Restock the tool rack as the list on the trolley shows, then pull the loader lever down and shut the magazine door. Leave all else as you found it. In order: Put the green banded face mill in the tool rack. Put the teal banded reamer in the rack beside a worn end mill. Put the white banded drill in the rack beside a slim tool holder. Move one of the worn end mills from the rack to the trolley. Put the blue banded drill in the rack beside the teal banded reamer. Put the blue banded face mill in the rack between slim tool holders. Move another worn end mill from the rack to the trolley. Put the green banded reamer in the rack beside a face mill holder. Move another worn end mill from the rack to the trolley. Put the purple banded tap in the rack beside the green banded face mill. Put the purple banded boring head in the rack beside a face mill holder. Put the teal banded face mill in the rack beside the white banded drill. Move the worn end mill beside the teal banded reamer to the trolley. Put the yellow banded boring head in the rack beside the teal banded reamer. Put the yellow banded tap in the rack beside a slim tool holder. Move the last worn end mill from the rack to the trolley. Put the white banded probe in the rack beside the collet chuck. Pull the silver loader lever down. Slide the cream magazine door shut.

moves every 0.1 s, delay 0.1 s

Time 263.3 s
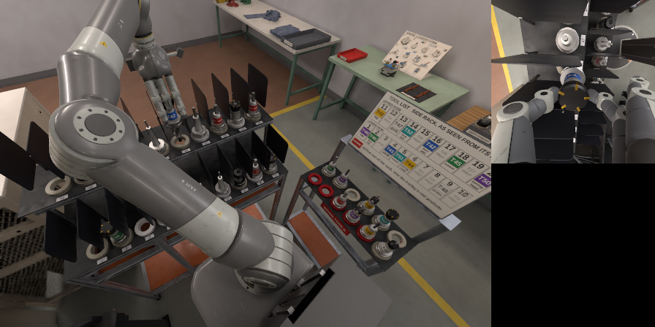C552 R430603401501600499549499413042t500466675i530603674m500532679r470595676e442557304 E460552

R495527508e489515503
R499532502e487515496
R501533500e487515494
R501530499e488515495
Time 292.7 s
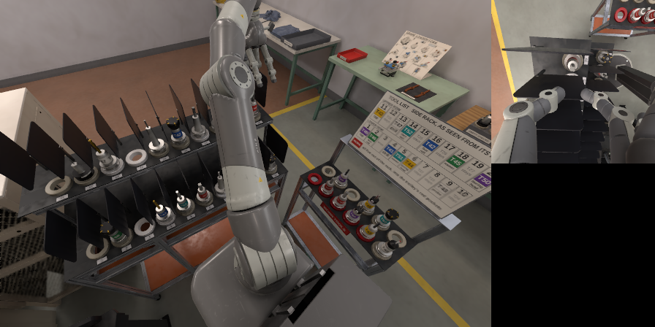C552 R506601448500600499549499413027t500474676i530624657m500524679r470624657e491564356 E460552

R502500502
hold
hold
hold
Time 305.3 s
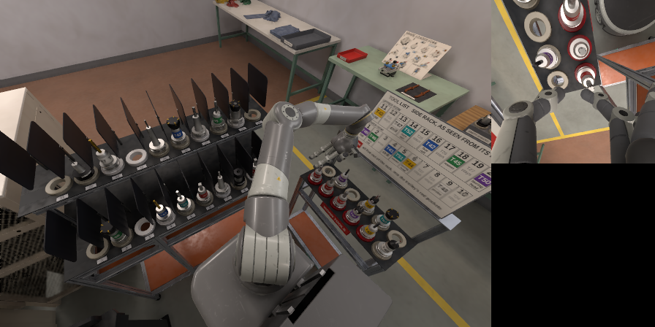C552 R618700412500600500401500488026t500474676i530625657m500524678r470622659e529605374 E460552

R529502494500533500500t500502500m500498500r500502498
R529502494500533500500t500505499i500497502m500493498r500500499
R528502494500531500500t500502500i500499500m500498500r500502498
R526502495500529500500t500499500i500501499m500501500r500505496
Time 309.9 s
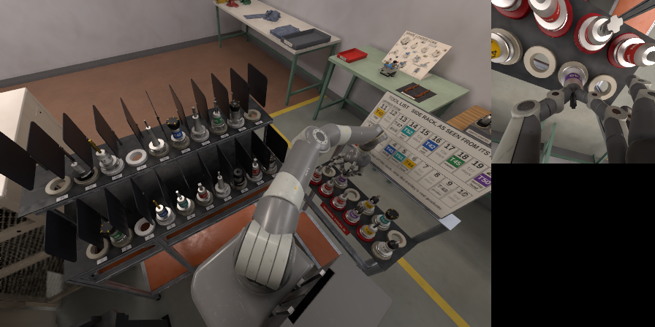C552 R639722408500600500424500565003t500486675i530595676m500512677r470601674e555623366 E460552

hold
hold
R500498500
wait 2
R500496499
R500493499
R500489500
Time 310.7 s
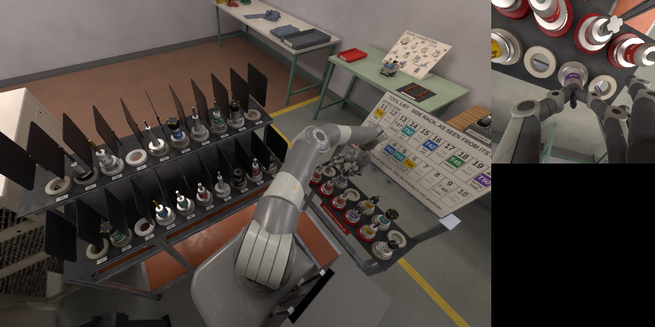C552 R639722407499600500424500565003t500486675i530595677m500512677r470597676e554623366 E460552

R500483500
R500475500
R500466500
R499459499
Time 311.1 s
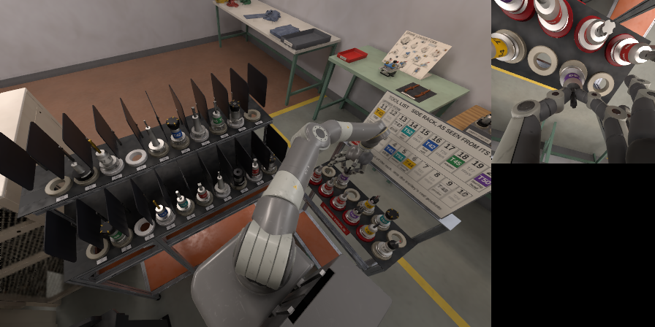C552 R639715408500600500424500565003t500486675i530595677m500512677r470597676e554620366 E460552

R499456499
R499451499500501500500
R500445499
R499439499
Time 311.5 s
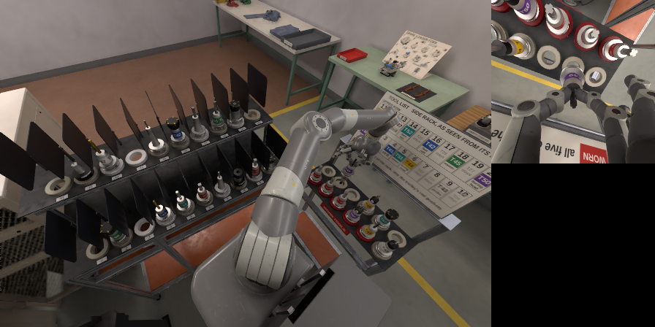C552 R639697407500600500424500565003t500486675i530595677m500512677r470597676e551609367 E460552

R499438499
R499441499
R499447499
R498454498
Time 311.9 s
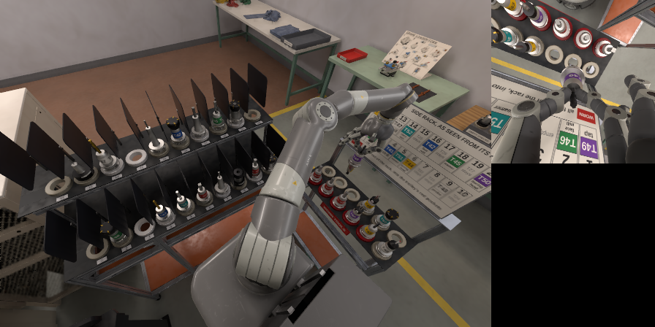C552 R639672408500600500424500565003t500486675i530595677m500512677r470597676e550596365 E460552

R495461496500499500500
R488469493500497500500
R481475490500494500500e476485504
R473482485500492500500e466485507
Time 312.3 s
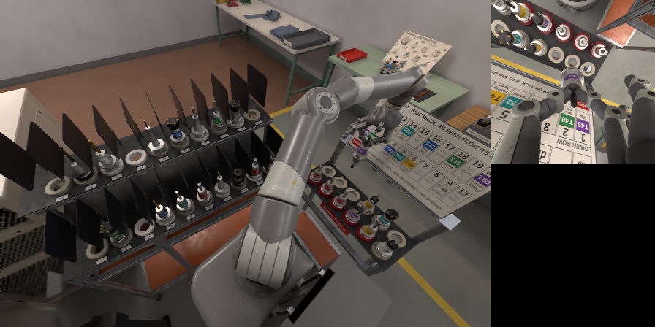C552 R636658405500600501422500563003t500486675i530595677m500512677r470597676e547586363 E460552

R466487481499490500500e460482506
R461489478499488500500e455479503
R457489475499487500500e452479501
R452488473499487500500e448480498
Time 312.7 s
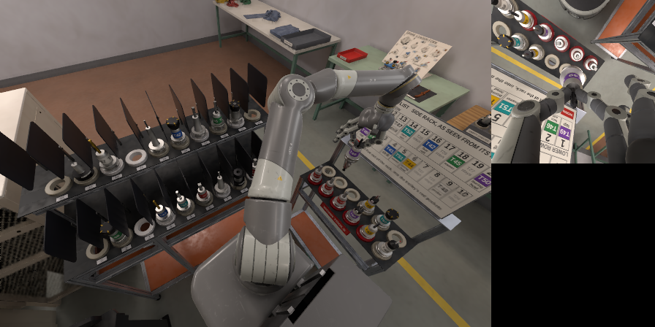C552 R621654397500600501413500549003t500486675i530595677m500512677r470597676e530579366 E460552

R447488473499486500500e445480494
R443488475499485500500e444481489
R441488478499484500500
R440488483499483501500
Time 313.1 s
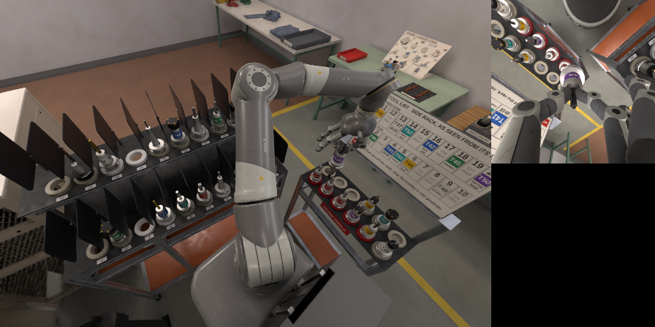C552 R598651387501600501404500529003t500486675i530595677m500512677r470597676e505571363 E460552

R439487489498483501500
R439488495498482500500
R438488500499482500500e448494474
R438489498499482501500e450495471
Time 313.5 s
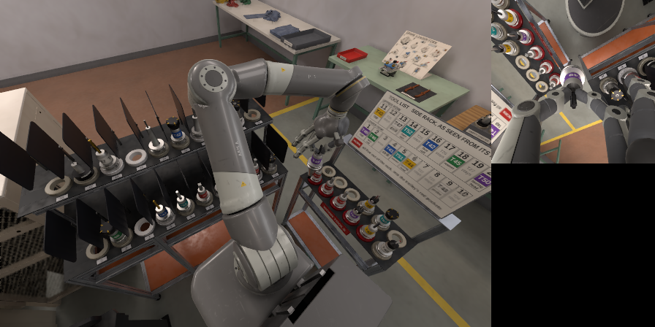C552 R571647383501600501400501502003t500486675i530595677m500512677r470597676e480564353 E460552

R438490494499482501500e453494465
R439492489499483500500e454495460
R441493484499484500500
R446494481499485500500
